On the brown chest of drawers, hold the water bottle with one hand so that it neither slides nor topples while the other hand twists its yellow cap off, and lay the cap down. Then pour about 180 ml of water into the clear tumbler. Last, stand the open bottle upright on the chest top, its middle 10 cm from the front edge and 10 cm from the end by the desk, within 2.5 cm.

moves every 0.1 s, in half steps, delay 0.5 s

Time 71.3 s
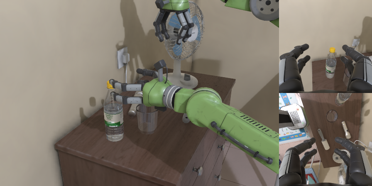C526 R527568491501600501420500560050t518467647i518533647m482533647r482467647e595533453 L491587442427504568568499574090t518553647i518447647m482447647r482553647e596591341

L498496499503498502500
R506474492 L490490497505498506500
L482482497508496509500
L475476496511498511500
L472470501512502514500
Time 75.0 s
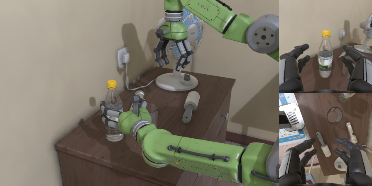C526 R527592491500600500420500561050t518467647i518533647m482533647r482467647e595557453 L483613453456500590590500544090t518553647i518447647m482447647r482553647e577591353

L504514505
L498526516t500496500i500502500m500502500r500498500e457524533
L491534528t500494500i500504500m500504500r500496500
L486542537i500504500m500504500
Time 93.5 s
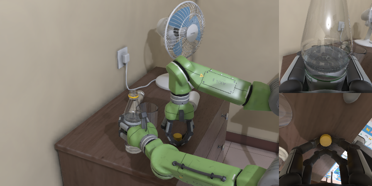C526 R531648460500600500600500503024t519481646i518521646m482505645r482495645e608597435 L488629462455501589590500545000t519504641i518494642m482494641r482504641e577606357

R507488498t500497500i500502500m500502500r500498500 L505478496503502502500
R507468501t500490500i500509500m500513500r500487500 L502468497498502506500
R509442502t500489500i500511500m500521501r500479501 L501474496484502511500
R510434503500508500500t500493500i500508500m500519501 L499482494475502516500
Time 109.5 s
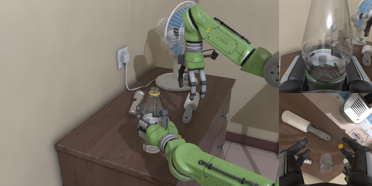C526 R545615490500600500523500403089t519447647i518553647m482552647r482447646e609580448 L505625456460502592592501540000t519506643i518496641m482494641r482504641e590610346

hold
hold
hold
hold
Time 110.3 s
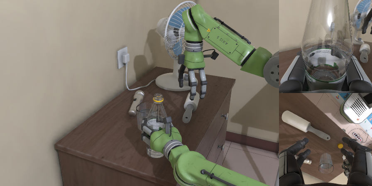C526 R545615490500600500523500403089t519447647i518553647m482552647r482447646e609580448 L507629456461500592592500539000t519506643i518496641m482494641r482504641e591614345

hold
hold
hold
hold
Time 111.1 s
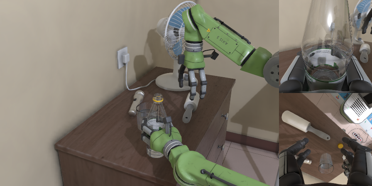C526 R545615490500600500523500403089t519447647i518553647m482552647r482447646e609580448 L507629456461500592592500539000t519506643i518496641m482494641r482504641e591614345

hold
L505506496t500484492i500520489m500520489r500479488
L505508496500498500500t500498499i500502499m500502499r500498499
Lt500501500i500499500m500499500r500501500
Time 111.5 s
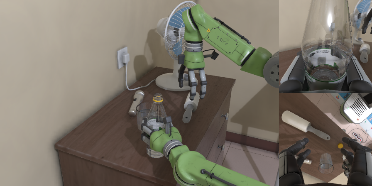C526 R545615490500600500523500403089t519447647i518553647m482552647r482447646e609580448 L507629456461500592592500539000t519506643i518496641m482494641r482504641e591614345

L505508496t500501500i500499500m500499500r500501500
Lt500501500i500499500m500499500r500501500
L505508496502500501500t500501500i500499500m500499500r500501500
Lt500510501i500490502m500490502r500511502
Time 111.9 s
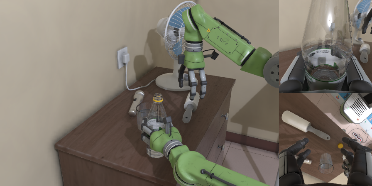C526 R545615490500600500523500403089t519447647i518553647m482552647r482447646e609580448 L507629456461500592592500539000t519506643i518496641m482494642r482504642e591614345

L505506494t500520501i500479504m500479503r500522503
L507502488t499528501i500470504m500471503r500530503
L512498481t500522501i500476502m500476502r500524502
L520498465t500516501i500481501m500481501r500519501
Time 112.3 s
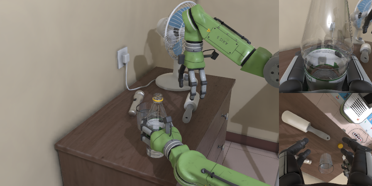C526 R545615490500600500523500403089t519447647i518553647m482552647r482447646e609580448 L507629456460501592592500540001t519509644i518492642m482491642r482507642e591614345

L525496448t500511500i500487500m500487500r500514500
L529494436t500507500i500491500m500492500r500509500
L533490432
L534482430
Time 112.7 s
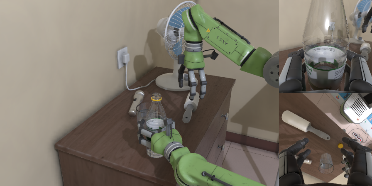C526 R545615490500600500523500403089t519447647i518553647m482552647r482447646e609580448 L508630455460500592592500540057t518538646i518465646m482464646r482535646e593614344

L531476433
L528466441
L524460450
L517466465
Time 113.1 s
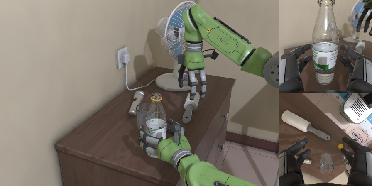C526 R545615490500600500523500403089t519447647i518553647m482552647r482447646e609580448 L514629442460500592592500540081t519548646i518452646m482451646r482548647e602613335

L510476480
L506488492
L502498497
hold
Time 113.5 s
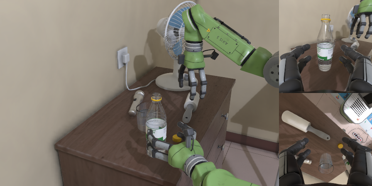C526 R545615490500600500523500403089t519447647i518553647m482552647r482447646e609580448 L519621429460500592592500540081t519548646i518451646m482451646r482549647e613609329

hold
hold
hold
L506502499
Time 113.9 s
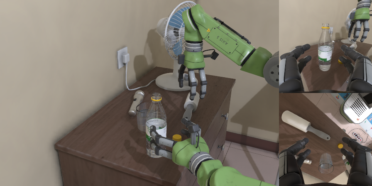C526 R545615490500600500523500403089t519447647i518553647m482552647r482447646e609580448 L520618427460500592592500540081t519548646i518451646m482451646r482549647e615608328

hold
hold
L505502496
hold
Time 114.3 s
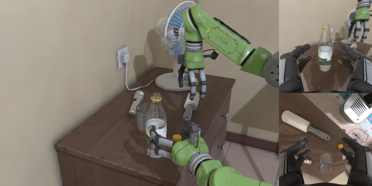C526 R545615490500600500523500403089t519447647i518553647m482552647r482447646e609580448 L520618426460500592592500540081t519548646i518451646m482451646r482549647e615608328

hold
hold
hold
hold
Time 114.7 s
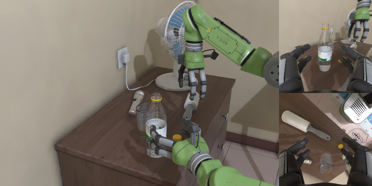C526 R545615490500600500523500403089t519447647i518553647m482552647r482447646e609580448 L520618427460500592592500540081t519548646i518451646m482451646r482549647e615608328

hold
hold
hold
hold
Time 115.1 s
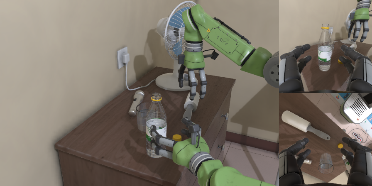C526 R545615490500600500523500403089t519447647i518553647m482552647r482447646e609580448 L521618427460500592592500540081t519548646i518451646m482451646r482549647e615608328

hold
hold
hold
hold
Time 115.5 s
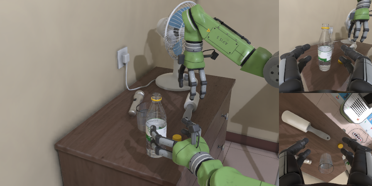C526 R545615490500600500523500403089t519447647i518553647m482552647r482447646e609580448 L521618427460500592592500540081t519548646i518451646m482451646r482549647e615608328

hold
hold
hold
hold
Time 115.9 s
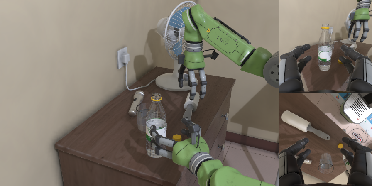C526 R545615490500600500523500403089t519447647i518553647m482552647r482447646e609580448 L521618427460500592592500540081t519548646i518451646m482451646r482549647e615608328

hold
hold
hold
hold
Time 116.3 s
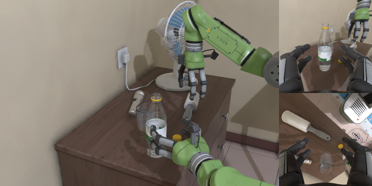C526 R545615490500600500523500403089t519447647i518553647m482552647r482447646e609580448 L521618427460500592592500540081t519548646i518451646m482451646r482549647e615608328

done
